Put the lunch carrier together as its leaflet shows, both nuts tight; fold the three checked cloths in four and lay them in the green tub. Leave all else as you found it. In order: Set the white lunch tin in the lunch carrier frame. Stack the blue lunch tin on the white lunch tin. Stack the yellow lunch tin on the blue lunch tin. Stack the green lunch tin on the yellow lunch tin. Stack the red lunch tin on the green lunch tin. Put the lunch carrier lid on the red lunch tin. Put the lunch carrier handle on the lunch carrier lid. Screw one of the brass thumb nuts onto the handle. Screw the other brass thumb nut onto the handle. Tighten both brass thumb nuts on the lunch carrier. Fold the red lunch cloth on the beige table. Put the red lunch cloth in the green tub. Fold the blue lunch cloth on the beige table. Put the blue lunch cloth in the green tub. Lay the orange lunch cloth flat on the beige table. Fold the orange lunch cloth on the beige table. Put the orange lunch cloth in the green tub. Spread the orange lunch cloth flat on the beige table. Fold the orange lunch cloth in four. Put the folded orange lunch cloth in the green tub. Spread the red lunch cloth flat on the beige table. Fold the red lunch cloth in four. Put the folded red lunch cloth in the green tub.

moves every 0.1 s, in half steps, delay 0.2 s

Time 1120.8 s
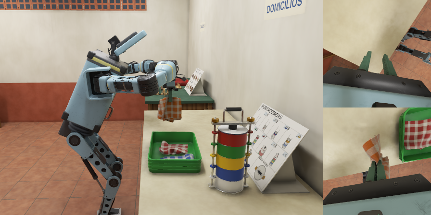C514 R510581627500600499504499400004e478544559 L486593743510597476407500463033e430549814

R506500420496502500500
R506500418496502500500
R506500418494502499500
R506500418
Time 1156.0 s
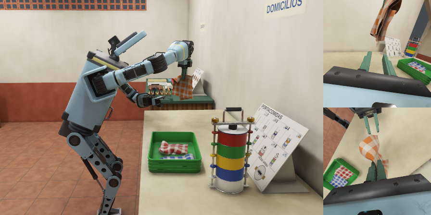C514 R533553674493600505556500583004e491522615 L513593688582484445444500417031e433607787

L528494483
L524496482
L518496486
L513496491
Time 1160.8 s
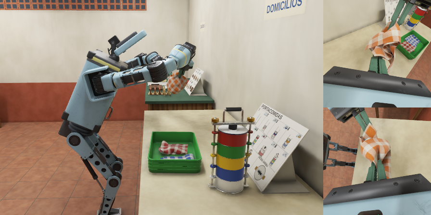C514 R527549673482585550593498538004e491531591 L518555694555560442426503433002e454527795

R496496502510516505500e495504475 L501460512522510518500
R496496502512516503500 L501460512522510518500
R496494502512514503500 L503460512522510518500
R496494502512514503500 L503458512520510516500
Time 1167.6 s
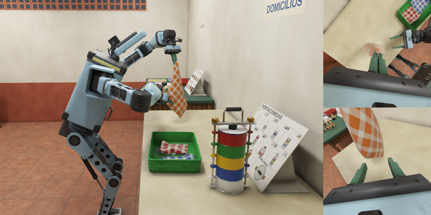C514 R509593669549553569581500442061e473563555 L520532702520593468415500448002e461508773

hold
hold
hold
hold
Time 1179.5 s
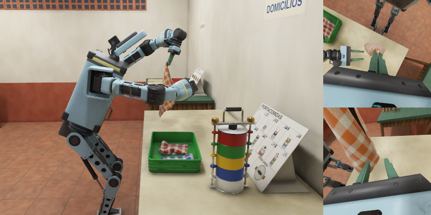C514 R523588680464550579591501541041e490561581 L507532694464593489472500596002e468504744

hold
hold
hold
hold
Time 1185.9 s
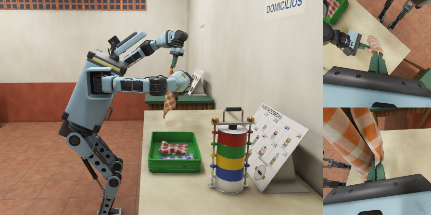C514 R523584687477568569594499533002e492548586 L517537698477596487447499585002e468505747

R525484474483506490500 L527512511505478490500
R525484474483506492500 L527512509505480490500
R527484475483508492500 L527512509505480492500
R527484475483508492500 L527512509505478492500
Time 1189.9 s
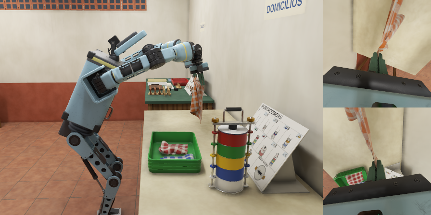C514 R562558647526596491596475508002e488515604 L556556714525596512404526493002e473512738

hold
hold
hold
hold
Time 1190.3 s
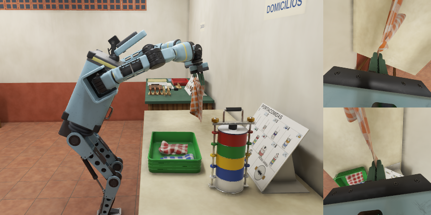C514 R562558647526596491596475508002e488515604 L556556714525596512404526493002e473512738

hold
hold
hold
hold
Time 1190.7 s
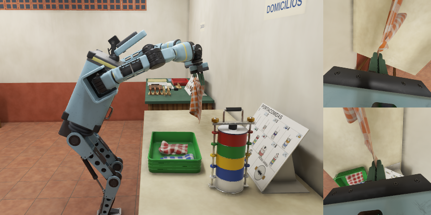C514 R562558647526596491596475508002e488515604 L556556714525596512404526493002e473512738

hold
hold
hold
hold
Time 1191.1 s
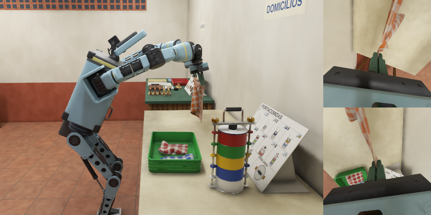C514 R562558647526596491596475508002e488515604 L556556714525596512404526493002e473512738

hold
hold
hold
hold
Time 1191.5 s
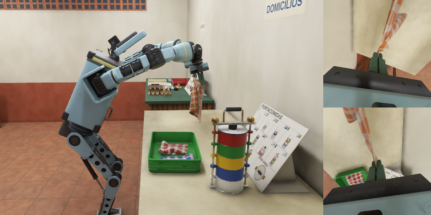C514 R562558647526596491596475508002e488515604 L556556714525596512404526493002e473512738

hold
hold
hold
hold
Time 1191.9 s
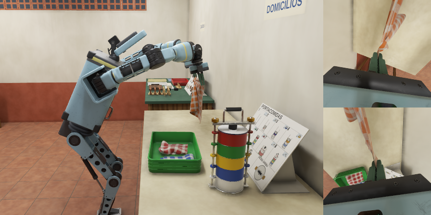C514 R562558647526596491596475508002e488515604 L556556714525596512404526493002e473512738

hold
hold
R498498500 L498502500
R494496501 L494504497496500500500
R487490505498502502500 L487508493492500501500
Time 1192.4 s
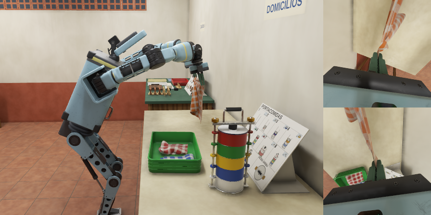C514 R562558647526596491596475508002e488515604 L556556714525596512404526493002e473512738

R481486508498502504500 L481510488490500503500
R474484513497502506500 L477512486486500503500
R470484513495502506500 L474514483484500502500
R470482513495502506500 L472516483484500502500
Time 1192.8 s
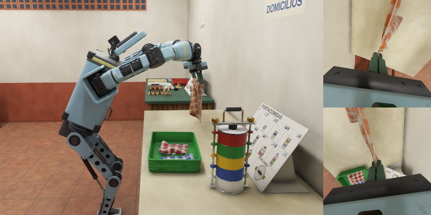C514 R558555648524596490597476507002e487513605 L553558712524597506403524491002e471510744

R470480513497502506500 L474516483482500502500
R470482513497500506500e491482509 L474516481481500504500
R471482511495500506500 L474518483483498504500
R471482511495502506500 L474518483483498504500
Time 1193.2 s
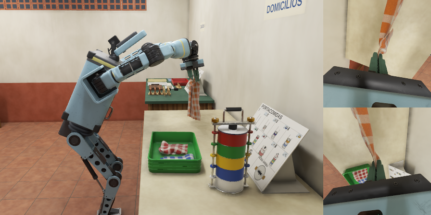C514 R553552651521597487598480506002e486511606 L548561709523597495403522489002e470509751

R470482513497502506500 L474514483482500502500
R472482513497502506500 L474516483484500502500
R472480513497502506500 L472516483483500504500
R471480511495502506500 L472516483483500504500
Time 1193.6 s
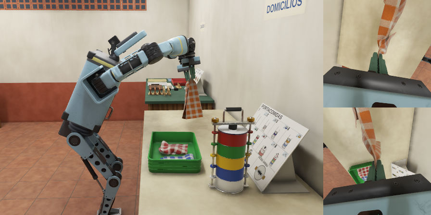C514 R545548654516597484599485506002e484507609 L542565704520596482403518485002e468510761

R471482511495502506500 L474514483484500502500e491506529
R470482513497502506500 L474514483482500502500e493506527
R470482513497502506500 L474514483481500504500e493508527
R470480513495502506500 L474514483483500504500
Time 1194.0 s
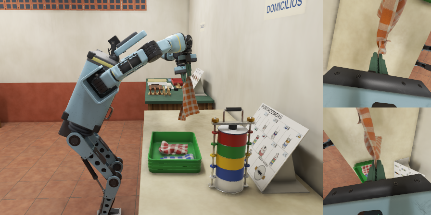C514 R539543656512598481599489505002e482505611 L536568700518594470402514483002e466512767

R470484513495502506500 L474516483484500502500
R473482511497502506500 L474516483484500502500
R471482511497502506500 L474514483483500504500
R470480513497502506500e489486513 L474514483483500504500
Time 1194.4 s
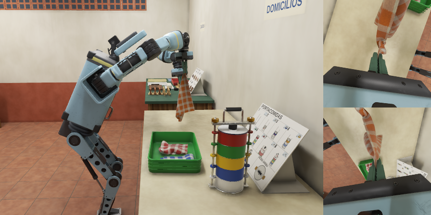C514 R533539659508597478600493504002e481502613 L530572697516589458402509482002e465515773

R470480513495502506500e486486515 L474516483482500502500
R470482513495502506500e489488513 L472514483482500502500
R473482511497502506500 L473514485483500504500
R475482509497500506500 L475512485485500505500
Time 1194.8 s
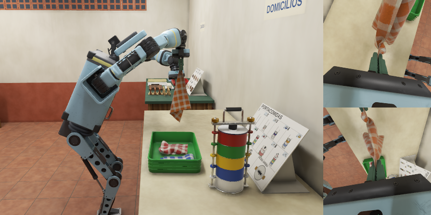C514 R526535662504597476600497503002e479500616 L524575693515584447402505481002e463519779

R479488508498500504500 L479512488488500503500
R485490509498502502500 L487508491490500501500
R489494505 L492504495494500501528
R496496502500500502500 L496502498
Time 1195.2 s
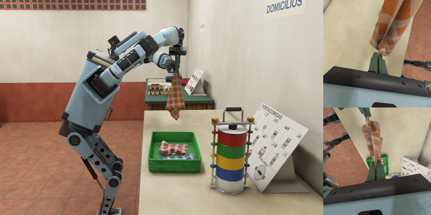C514 R521532664501597474600499503002e477498618 L519577690513578439402501480002e463523782

L498502498
R500500500
L500500500500500500515
hold
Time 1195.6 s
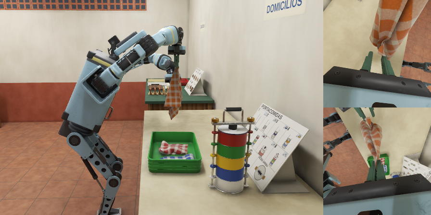C514 R520531664500597474600500502002e477498618 L518578689513577437402500480030e463523783

hold
hold
hold
L498500504
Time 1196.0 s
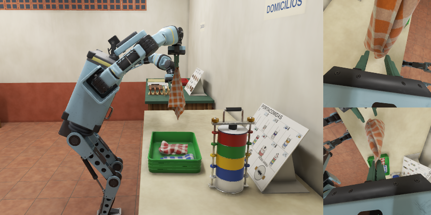C514 R520531664500596474600500502002e477498618 L518578689513577437402500480045e463523783

L495500512
L492502521
L491502529e482498522
L486502535
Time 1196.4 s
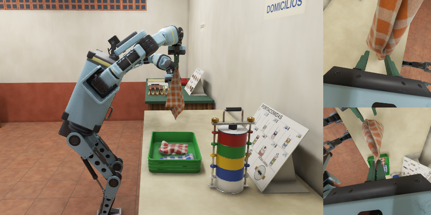C514 R520531664500597474600500502002e477498618 L517578691513577437402500480045e461524785

L484502539
L482506538496498500500
L483510532494494497500
L486516523490488495500
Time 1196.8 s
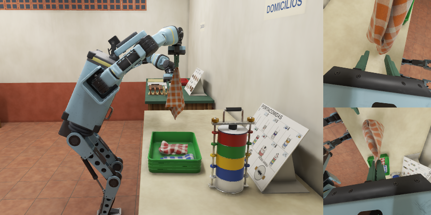C514 R520531664500597474600500502002e477498618 L515578698513577437402500480045e457524789

L487518513486484495500
L485524508483482494500e471510529
L485526505479480492500e471504525
L486528503479478492500e476502520
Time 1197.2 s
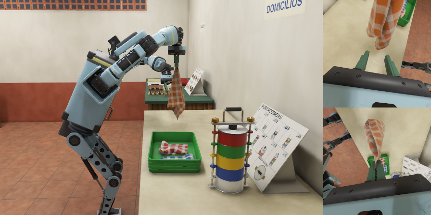C514 R520531664500597474600500502002e477498618 L511581703520571433404501472045e451527797

L488526503479478492500e480496514
L488520501483482494500
L484516496484488496500
L490512499488490495500e508432463
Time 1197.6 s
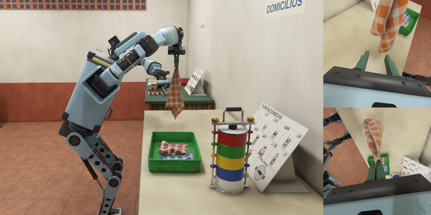C514 R520531664500597474600500502002e477498618 L508587704536559427410502457045e446527801

L498508504492490495500e507464475
L501506506e501490494
hold
hold
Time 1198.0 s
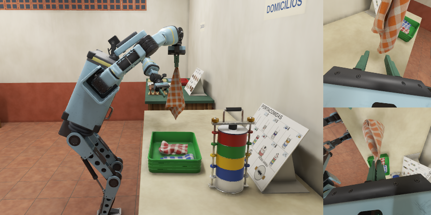C514 R520531664500597474600500502002e477498618 L506590704545550426414500448045e446516796

hold
hold
hold
hold
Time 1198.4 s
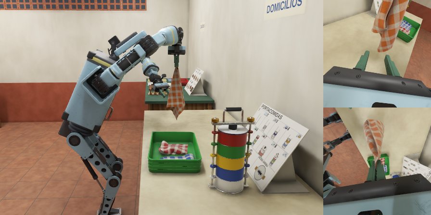C514 R520531664500597474600500502002e477498619 L506590704545550426414500448045e446516796

hold
hold
hold
hold
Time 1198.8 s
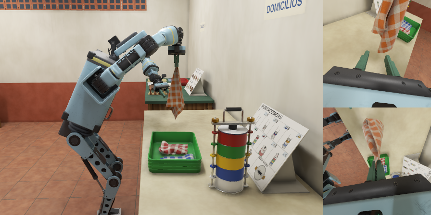C514 R520531664500596474600500502002e477498619 L506590704545550426414500448045e446516796

hold
hold
hold
hold
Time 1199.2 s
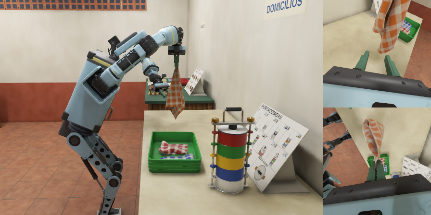C514 R520531664500596474600500502002e477498619 L506590704545550426414500448045e446516796

hold
hold
hold
hold
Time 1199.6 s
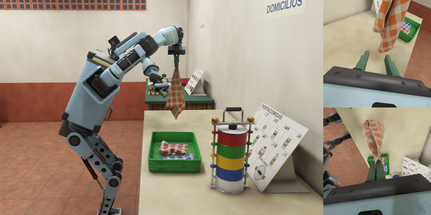C514 R520531664500597474600500502002e477498619 L506590704545550426414500448045e446516796

hold
hold
hold
hold
